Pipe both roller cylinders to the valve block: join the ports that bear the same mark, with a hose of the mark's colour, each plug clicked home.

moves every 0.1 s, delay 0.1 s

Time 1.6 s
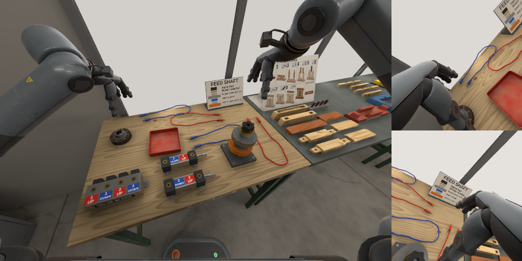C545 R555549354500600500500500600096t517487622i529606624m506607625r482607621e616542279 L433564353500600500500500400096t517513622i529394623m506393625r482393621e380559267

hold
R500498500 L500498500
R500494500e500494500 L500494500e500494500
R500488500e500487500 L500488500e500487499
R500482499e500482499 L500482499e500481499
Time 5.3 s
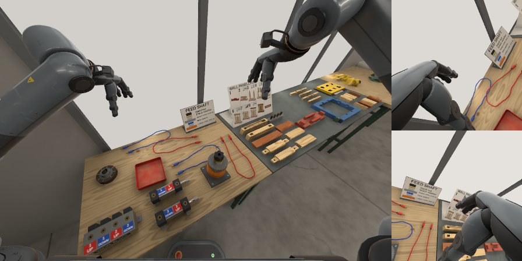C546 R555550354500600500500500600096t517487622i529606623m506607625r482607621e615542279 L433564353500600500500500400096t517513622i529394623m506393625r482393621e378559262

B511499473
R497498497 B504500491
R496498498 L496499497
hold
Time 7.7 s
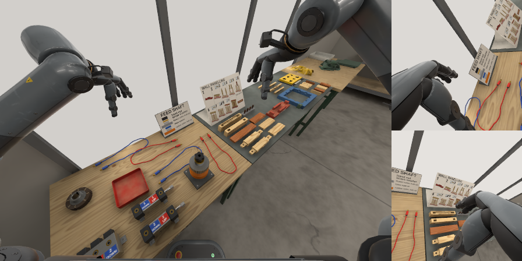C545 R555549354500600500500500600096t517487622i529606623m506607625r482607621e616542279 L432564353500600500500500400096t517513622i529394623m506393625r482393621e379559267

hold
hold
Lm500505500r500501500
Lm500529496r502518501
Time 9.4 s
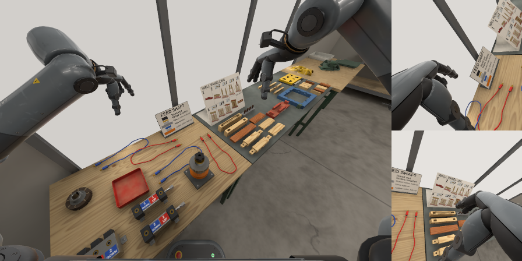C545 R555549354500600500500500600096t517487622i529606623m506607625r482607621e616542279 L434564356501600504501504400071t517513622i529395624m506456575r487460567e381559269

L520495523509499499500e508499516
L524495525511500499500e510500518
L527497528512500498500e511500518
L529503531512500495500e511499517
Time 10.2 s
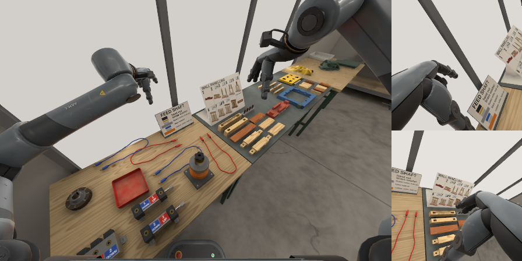C545 R555549354500600500500500600096t517487622i529606623m506607625r482607621e616542279 L455569382513595530506529405071t517513622i529395623m506456575r487460567e389561283

L499579523497496479500e500515495
L494584514496496480500e500516494
L491588505495497480500e500517492
L491588495494499481500e501516493
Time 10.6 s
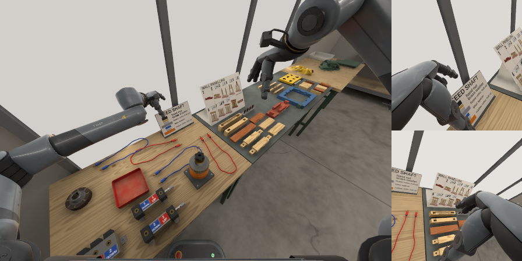C545 R555549354500600500500500600096t517487622i529606623m506607625r482607621e616542279 L457601393537589527519522404071t517513622i529395623m506456575r487460567e390566282

L495580487495504484500e502514495
L504562483498512489500e504511499
L518537483504522495500e507506506
L532514484511531501500e510499513
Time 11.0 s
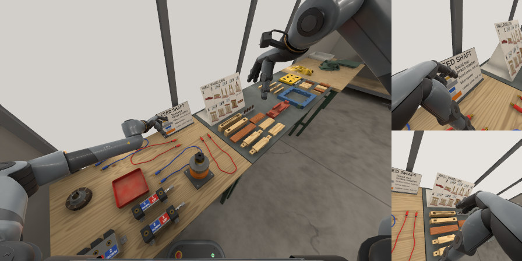C545 R555549354500600500500500600096t517487622i529606623m506607625r482607621e617542279 L457634389558579518515511402071t517513622i529395623m506456575r487460567e392572281

L541499482516538506500e512494518
L543495476518543509500e514491520
L536496471517545511500e515488521
L526500466515545512500
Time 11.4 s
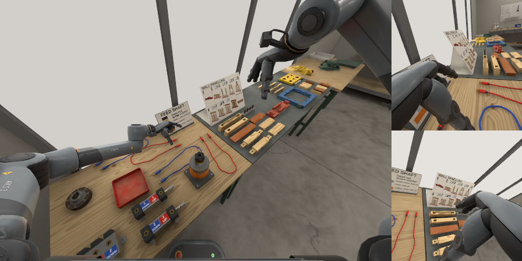C545 R555549354500600500500500600096t517487622i529606623m506607625r482607621e616542279 L474637380558582502461530413071t517513622i529395623m506456575r487460567e397570287

L515505463512544512500
L504507464509543512500
L494507466506540512500
L486506468503537513500
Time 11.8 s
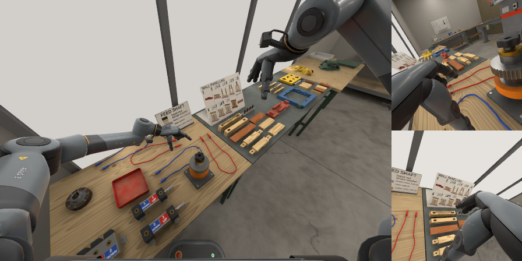C545 R555549354500600500500500600096t517487622i529606623m506607625r482607621e616542279 L480639364537592487412530463071t517513622i529395623m506456575r487460567e403565295

L479505472501534513500
L474502477499531513500
L472500482497527512500
L472497486497523511500
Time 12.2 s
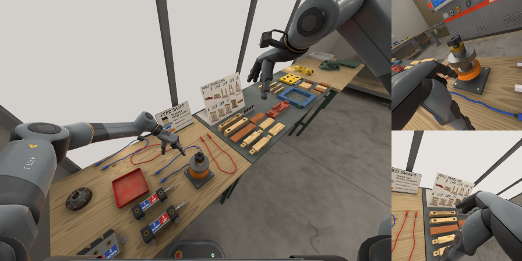C545 R555549354500600500500500600096t517487622i529606623m506607625r482607621e616542279 L471642351509597477402512513071t517513622i529395623m506456575r487460567e409558301

L473495489497520510500
L476494492496516509500
L480494495496512508500
L485495497497509506500
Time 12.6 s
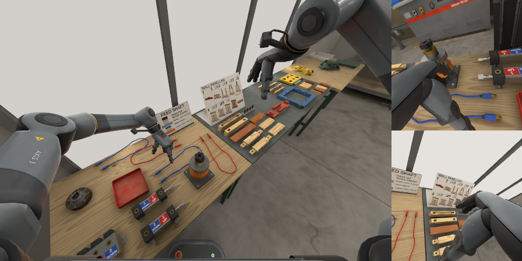C545 R555549354500600500500500600096t517487622i529606623m506607625r482607621e616542279 L458640346486595473409499542071t517513622i529395623m506456575r487460567e413554304

L490496498498506504500
L495498499499503502500
L498499499
hold
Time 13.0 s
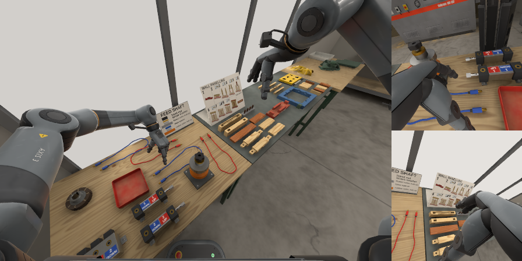C545 R555549354500600500500500600096t517487622i529606623m506607625r482607621e616542279 L453638345478593472414495550071t517513622i529395623m506456575r487460567e415553305

hold
L500502500t500499500i500503501
L500505500t500494502i499512502
L500507500t500488502i499516499
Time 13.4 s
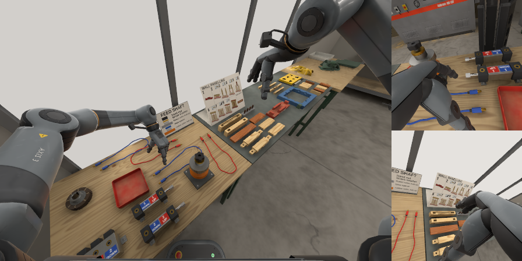C545 R555549354500600500500500600096t517487622i529606623m506607625r482607621e616542279 L453639345478593472414495551071t517513622i529395624m506456575r487460567e415553305

L500509500t500486501i499514497
L500510500t500490500i499511491
L501510500t500492495i499511486
L500509500t500490488i499511488
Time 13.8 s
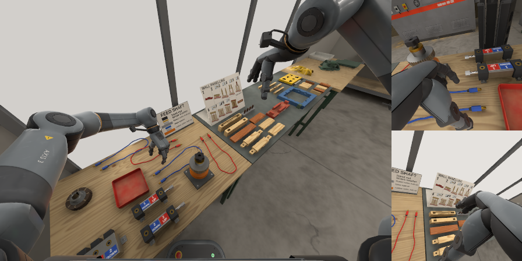C545 R555549354500600500500500600096t517487622i529606623m506607625r482607621e616542279 L453642345478593471414495550047t517499624i527414621m506456575r487460567e416555305

L500509500t500488485i499510493
L500510499t500490488i499510498
L500510500t500490493i499506499
L500510500t500490498i500505500
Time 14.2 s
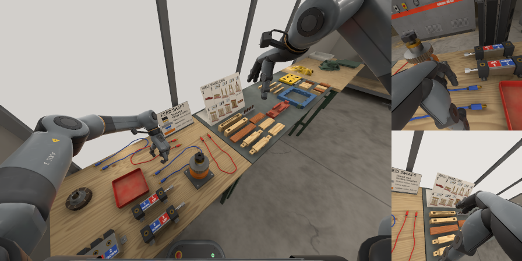C545 R555549354500600500500500600096t517487622i529606623m506607625r482607621e616542279 L453647345478593471414495550027t517486610i526428610m506456575r487460567e417558305

L500510500t500497499i500505499m500500499
L500510500t501492498i499511496m500500497r500500498
L500509500t500499500i500500499m500499500r500501500
L500509500501500500500t500498500i500497501m500500501r500500501
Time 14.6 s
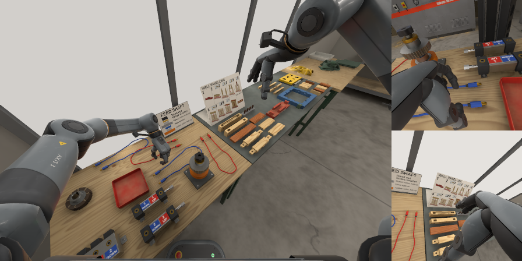C545 R555549354500600500500500600096t517487622i529606623m506607625r482607621e616542279 L453651345478593471414495551016t517478607i526435608m506456574r487460566e419562305

L500510500t499500501r500500501
L500510500
L500509500
L500509500
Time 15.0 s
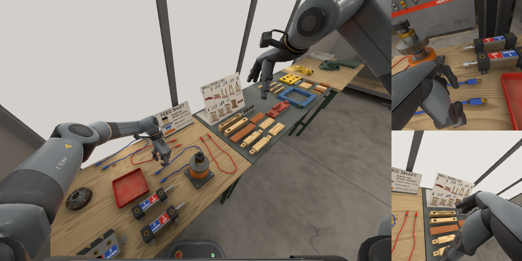C545 R555549354500600500500500600096t517487622i529606623m506607625r482607621e616542279 L453655345478593472414495550014t517475608i526433609m506456575r487460567e421565305

L501510500
L500510500
L500509500
L500507500
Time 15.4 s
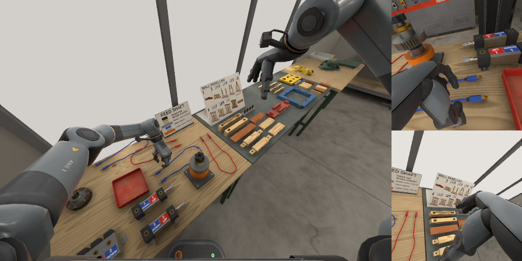C545 R555549354500600500500500600096t517487622i529606623m506607625r482607621e616542279 L453660345478593472414494550014t517475608i526433609m506456575r487460567e423569305

L500505500
hold
L500501500
L500500500
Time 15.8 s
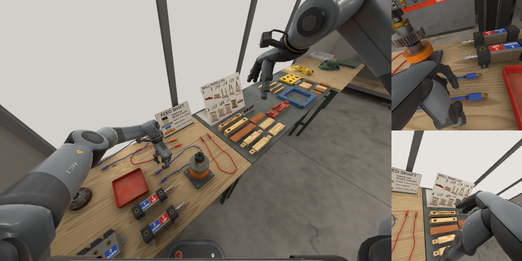C545 R555549354500600500500500600096t517487622i529606623m506607625r482607621e616542279 L453662345478593472414495550014t517475608i526433609m506456575r487460567e424571305

hold
L499500499
L497503494500501500500
L495507489500502500500
L493514485
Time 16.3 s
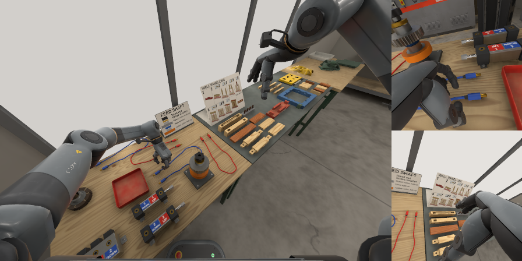C545 R555549354500600500500500600096t517487622i529606623m506607625r482607621e616542279 L453663344477593472414494551014t517475608i526433609m506456575r487460567e423570304

L492520484500501500500
L494520489
L498515495
L500509499
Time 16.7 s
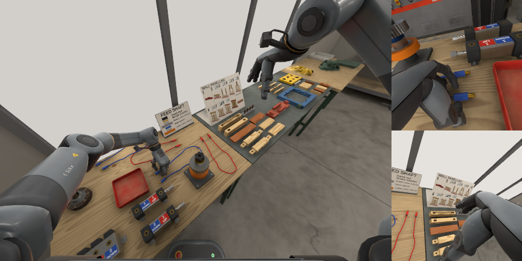C545 R555549354500600500500500600096t517487622i529606623m506607625r482607621e616542279 L450670338477593473415494553014t517475608i526433609m506456575r487460567e421573303

hold
hold
hold
hold
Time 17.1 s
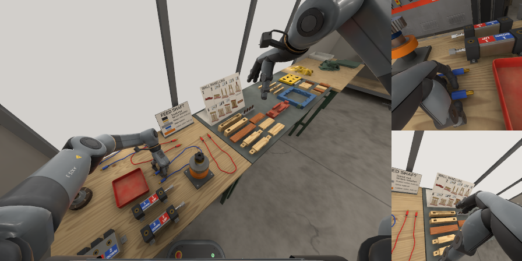C545 R555549354500600500500500600096t517487622i529606623m506607625r482607621e616542279 L449672338477593473415494552014t518475607i526433609m506456575r487460567e422575303

hold
hold
L500502499i500499501
L500501499t499500502
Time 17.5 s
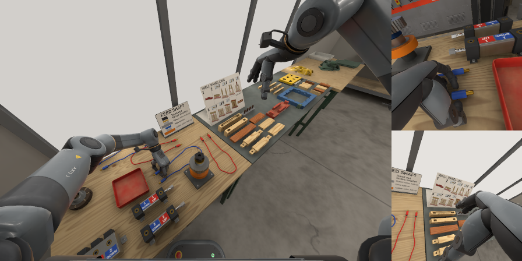C545 R555549354500600500500500600096t517487622i529606623m506607625r482607621e616542279 L450671338477593473415494552014t518475607i526433609m506456575r487460567e422574303

hold
hold
L500501499t499501501
L500500499t499498501i500503500
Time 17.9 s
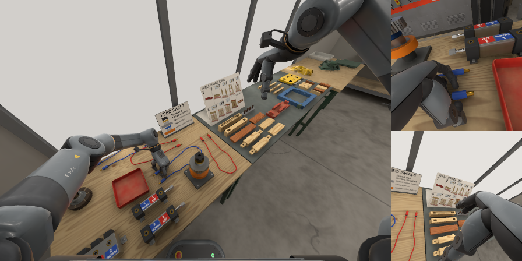C545 R555549354500600500500500600096t517487622i529606623m506607625r482607621e616542279 L450671338477593473415494552014t518475608i526432609m506456575r487460567e421574302

Lt500495500i500505500
L500501500i499506500
Li499506500
Li500506500
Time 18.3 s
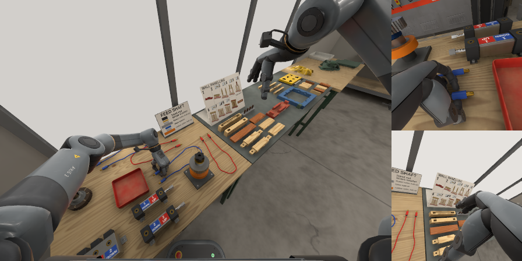C545 R555549354500600500500500600096t517487622i529606623m506607625r482607621e616542279 L450671338477593473415494552008t518471608i525437609m506456575r487460567e421574302

Li500506499
Lt499498500i499506499
L500500500t500502500i500501499
Lt500495498i499506497m500500498r500500499
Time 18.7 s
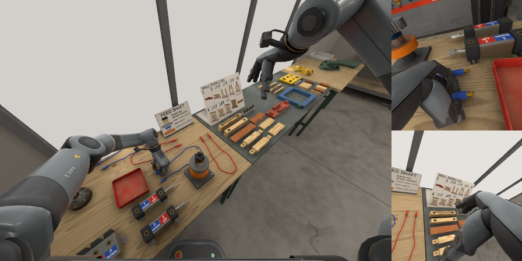C545 R555549354500600500500500600096t517487622i529606623m506607625r482607621e616542279 L450671338477593473415494552004t518470608i525443609m506456575r487460567e421574302

Lt501488495i499512493m500500497r500500497
Lt502483492i499516490
L500501500t502487495i499512493m500500497r500500497
Lt502492498i500507497m500500497r500500497
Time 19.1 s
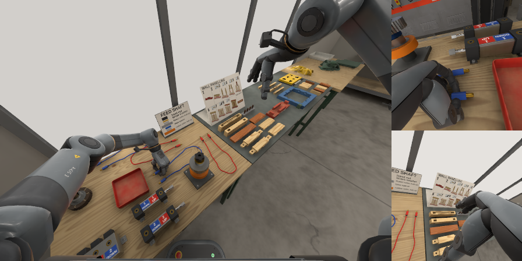C545 R555549354500600500500500600096t517487622i529606623m506607625r482607621e616542279 L450671338477593473415494552001t516469607i525445608m506456572r487460564e421574302

Lt502492498i499508497m500500497r500500497
Lt502490497i499510495m500500497r500500497
Lt502488495i499512493m500500497r500500497
Lt503486494i499514491m500500497
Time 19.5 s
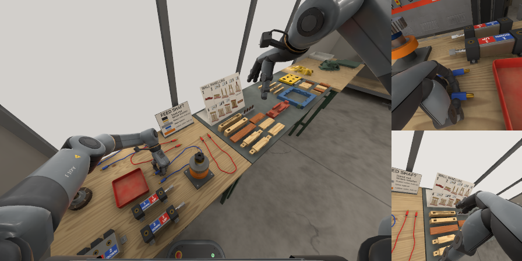C545 R555549354500600500500500600096t517487622i529606623m506607625r482607621e616542279 L450671338477593473415494552002t516469607i525445609m506456569r487460561e421574302

Lt503484493i499515490m500500497r500499497
Lt504483492i499516489m500500497
L500498500
L499490500i499516490m500499498r500499499
L496479499t504484493i499514491r500499499
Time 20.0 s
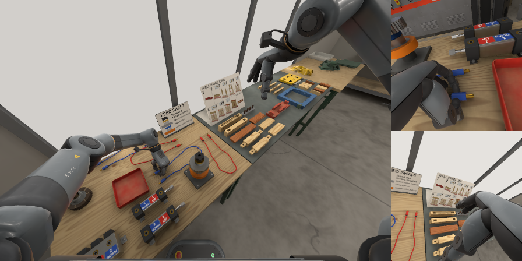C545 R555549354500600500500500600096t517487622i529606623m506607625r482607621e616542279 L450671338477593473415494552001t516468607i525446609m506456565r487459558e421574302

L485463497502500498500t503489496i499510494
L471451495505500494500t503492497i499508496r500499499
L455454491509500489500t503490496i499510495
L444465487513501484500t504488495i499511493
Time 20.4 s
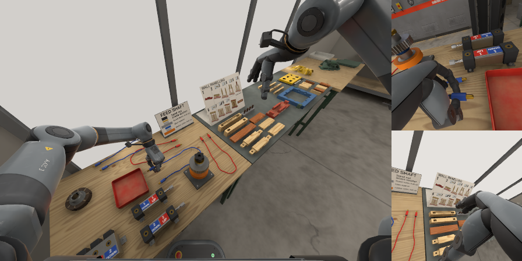C546 R555549354500600500500500600096t517487622i529606623m506607625r482607621e616542279 L443656337480595477415495552002t515469607i525446609m506455563r486458557e408560300

L439475483516501481500t504486494i499513492
L440481479518501479500t504485493i499514490
L447487473518501478500t505483492i499515489
L456491466518501478500t505482492i499516489
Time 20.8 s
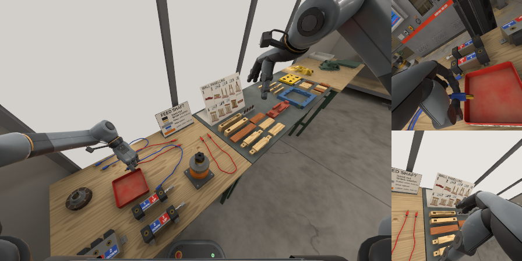C545 R555549354500600500500500600096t517487622i529606623m506607625r482607621e617542279 L419644331507600500416506554002t515468607i525446609m506455563r486457556e385549278

L465494457519501478500
L473496449519501478500
L482498441518501479500
L488499436517501480500
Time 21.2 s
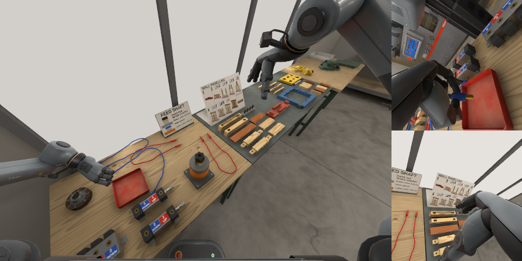C545 R555549354500600500500500600096t517487622i529606623m506607625r482607621e616542279 L404641314539588526421517559001t514468607i525446609m506455563r486457556e375544255

L494499434515501481500t505487494i499513492
L498500433514501483500t504492497i499508496m500500499
L500500433513501485500
L501500434512501486500
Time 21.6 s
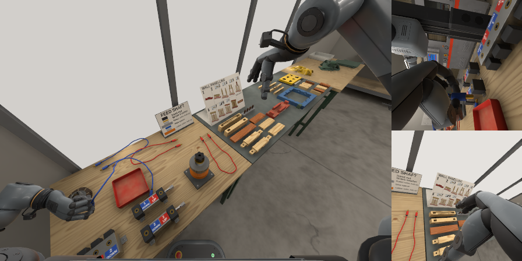C545 R555549354500600500500500600096t517487622i529606623m506607625r482607621e616542279 L401640286561566543428525565002t515468607i525446609m506455563r486457556e374538242

L503501434512501486500
L503501436511501487500e499508498
L503501448508501491500
L503500464505501494500t502490496i499509494m500500501
